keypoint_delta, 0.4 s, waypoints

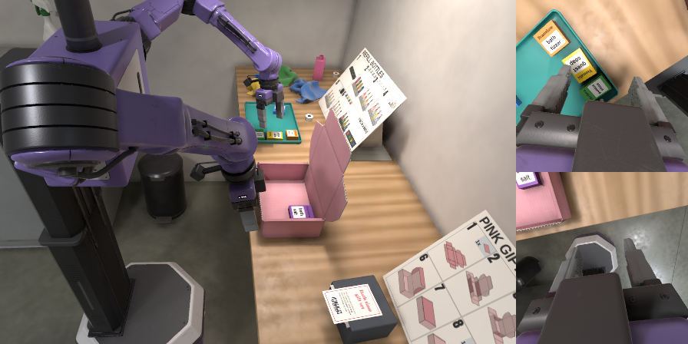R 24 577 508, 22 98 2, 7 0 -100, 60. L 98 669 1046, 16 98 -15, -67 0 -74, 84. Base. Camera 1632, 5 66 75, 100 -7 0

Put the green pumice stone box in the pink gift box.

R500500500 L481510580440501542505501426 B500500500
